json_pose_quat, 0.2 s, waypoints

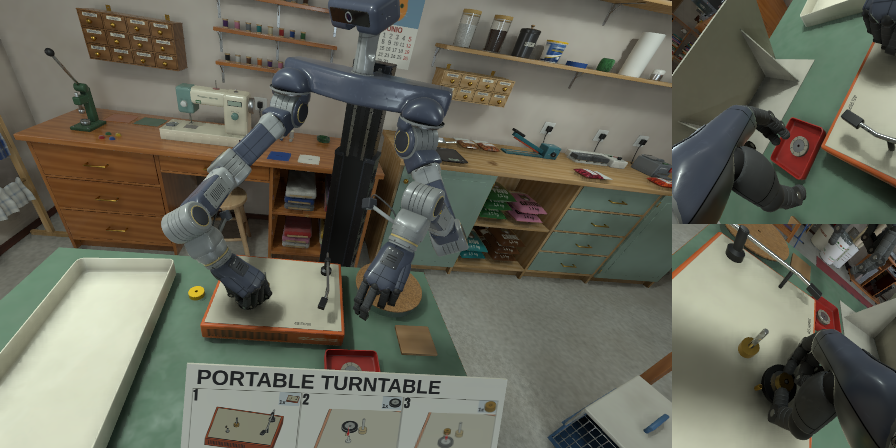R 596 -29 61, 0 0 -100, -19 98 0, 8, tips 18 30 106, 18 63 107, 6 44 73, -10 40 65, -21 39 59. L 541 239 152, 0 0 -100, -98 20 0, 60, tips 15 -9 124, 24 -84 125, 6 -85 125, -10 -40 66, -22 -39 60. Base. Camera 1001 256 634, -80 -21 -56, -35 93 14
{"right": {"position": [0.596, -0.029, 0.061], "rotation": [0.001, -0.098, 0.995, -0.002], "gripper": 0.008, "thumb": [0.018, 0.030, 0.106], "index": [0.018, 0.063, 0.107], "middle": [0.006, 0.044, 0.073], "ring": [-0.010, 0.040, 0.065], "little": [-0.021, 0.039, 0.059]}, "left": {"position": [0.541, 0.239, 0.152], "rotation": [0.001, 0.631, -0.775, -0.001], "gripper": 0.060, "thumb": [0.015, -0.009, 0.124], "index": [0.024, -0.084, 0.125], "middle": [0.006, -0.085, 0.125], "ring": [-0.010, -0.040, 0.066], "little": [-0.022, -0.039, 0.060]}, "base": [0.000, 0.000, 0.000]}

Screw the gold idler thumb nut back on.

{"right": {"position": [0.597, -0.030, 0.061], "rotation": [0.003, -0.018, 1.000, -0.004], "gripper": 0.000, "thumb": [0.019, 0.045, 0.099], "index": [0.020, 0.049, 0.099], "middle": [0.006, 0.044, 0.069], "ring": [-0.010, 0.040, 0.061], "little": [-0.020, 0.039, 0.056]}, "left": {"position": [0.541, 0.238, 0.152], "rotation": [0.000, 0.629, -0.777, -0.001], "middle": [0.006, -0.084, 0.125], "little": [-0.021, -0.039, 0.059]}, "base": [0.000, 0.000, 0.001]}
